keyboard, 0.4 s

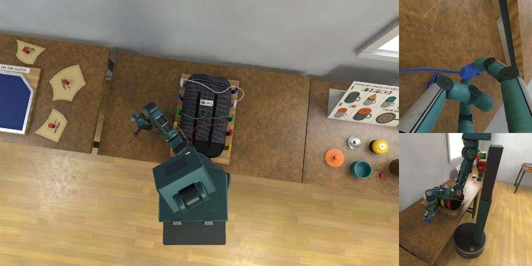R -378 1428 252, -60 77 22, -25 -44 86, 36, tips 0 30 106, 21 12 156, -21 12 157. Base. Camera 1524, -1 99 12, 100 1 0

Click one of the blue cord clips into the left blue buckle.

> d50 r44 w35 k21 e26 j6 x15
